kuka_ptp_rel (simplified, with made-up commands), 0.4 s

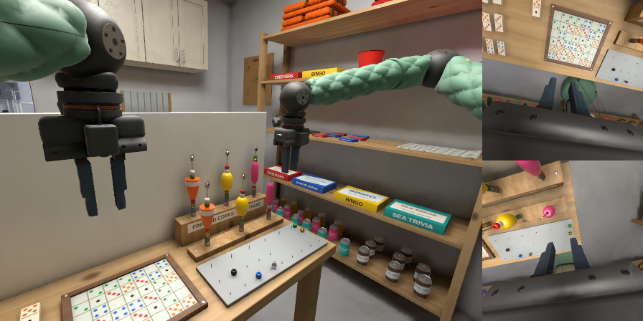R joints 124 37 -114 116 112 -76 68, 662 -87 211, 0 0 -100, 5 -100 0, 29. L joints -45 105 62 125 108 -97 51, 568 410 257, 0 0 -100, 5 -100 0, 24. Torso joints 539. Camera 215 438 401, 77 -58 -25, -60 -80 3

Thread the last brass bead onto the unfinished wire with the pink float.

R: PTP_REL {A1 -3.01, A2 2.19, A3 -3.79, A4 7.08, A5 -7.17, A6 5.25, A7 5.09}
R: GRIP(23.0)
L: PTP_REL {A1 -0.09, A2 0.00, A3 -0.06, A4 -0.11, A5 -0.06, A6 0.06, A7 -0.12}
